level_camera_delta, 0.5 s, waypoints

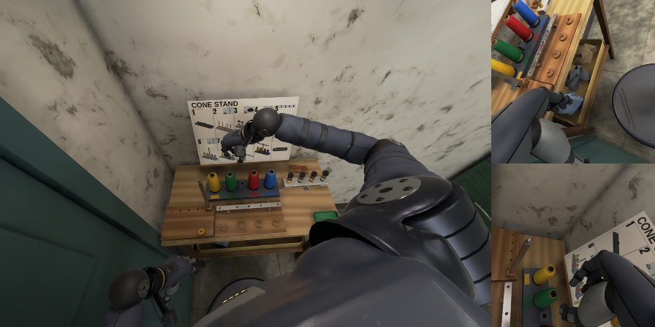R -42 505 414, 1 100 0, -86 1 52, 17, tips 15 25 124, 15 69 125, 6 44 74, -10 40 66, -22 39 60. L -198 682 56, -14 96 -24, -58 -28 -77, 96, tips 15 12 123, 21 -106 124, 4 -106 125, -13 -107 122, -28 -104 102. Base. Head -33 52. Camera 823, 0 79 61, 100 0 0

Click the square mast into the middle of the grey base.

R377529448500430501501t500499500i500500500m500500500r500500500l500500500 B500500500 E501500
